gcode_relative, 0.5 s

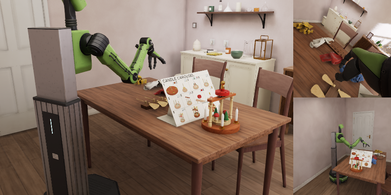R 639 -191 264, 1 3 -100, 99 -16 0, 65, tips 22 29 125, 21 64 126, 4 153 102, -18 144 98. Base. Camera -1137 -1214 672, 81 50 -30, 52 -86 -2

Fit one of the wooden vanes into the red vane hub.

G91 G1 X0.7 Y0.7 Z0.0
M100 (base) 32.4 -1.1 -3.4
